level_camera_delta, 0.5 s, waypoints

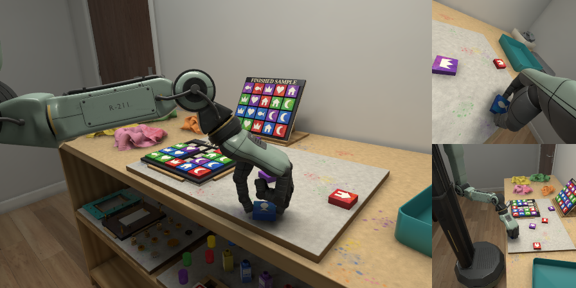R 81 305 494, 0 100 0, 98 0 -19, 24, tips 19 25 148, 20 86 150, 8 52 86, -13 48 76. Base. Camera 348, -2 33 94, 100 5 0

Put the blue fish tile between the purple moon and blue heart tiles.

R478467538499472506485t501505499i501495499m500501494r499501495 B500500500
